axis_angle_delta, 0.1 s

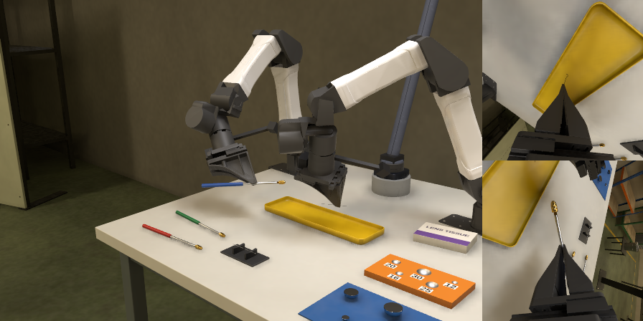R 390 -103 97, 25 70 -67, 52 49 70, 4. L 280 63 56, -25 -30 -92, 87 35 -35, 0. Camera 1141 833 498, -58 -76 -28, -79 62 -4

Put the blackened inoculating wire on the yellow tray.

right position: 0.0 0.0 0.0; rotation: 0.00 0.21 -0.98 0.1; gripper: 0.0
left position: -0.2 0.6 -1.4; rotation: 0.51 -0.50 -0.70 6.1
